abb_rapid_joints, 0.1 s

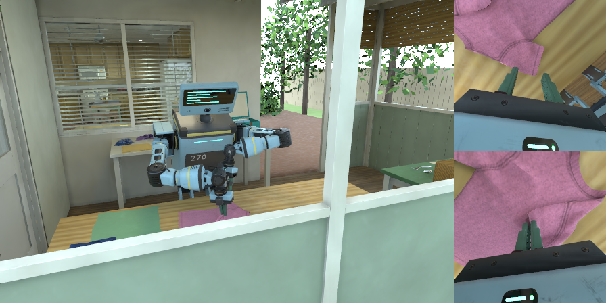R joints 97 18 -82 87 -100 86 106, 502 -29 840, -8 14 -99, 63 77 6, 4. L joints 121 26 -102 133 81 -74 43, 327 48 907, 6 -13 -99, -90 -43 0, 49. Torso joints 414. Base. Camera 1818 -474 1547, -91 32 -26, 34 94 -2
T_ROB_R: MoveAbsJ [97.5,18.4,-81.6,86.9,-100.4,85.8,105.8], vmax, fine, tool0;
T_ROB_R: g_MoveTo 4.2;
T_ROB_L: MoveAbsJ [121.3,26.2,-102.0,133.2,81.1,-73.8,43.4], vmax, fine, tool0;
T_ROB_L: g_MoveTo 48.5;
Set_torso [414.0];
Set_base [0.0,0.0,0.0];

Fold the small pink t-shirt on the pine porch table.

T_ROB_R: MoveAbsJ [98.5,17.3,-80.9,85.2,-99.8,86.7,106.7], vmax, fine, tool0;
T_ROB_R: g_MoveTo 2.8;
